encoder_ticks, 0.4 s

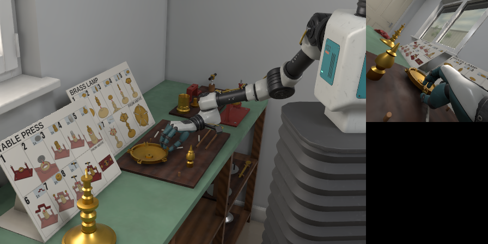R joints 2 41 59 137 -46 -107, 456 -409 39, 58 28 -76, 68 34 65, 20, tips 15 30 124, 23 65 125, 6 65 125, -10 40 65, -21 39 59. Torso joints 443. Base. Camera 600 1090 834, -12 -90 -41, -99 11 5
2071,2518,2720,3609,1526,830,20,15,30,124,23,65,125,6,65,125,-10,40,65,-21,39,59,443,0,0,2048

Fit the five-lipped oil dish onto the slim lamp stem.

2080,2513,2718,3597,1528,837,25,15,27,124,24,66,125,6,66,125,-10,41,66,-21,39,60,443,0,0,2048
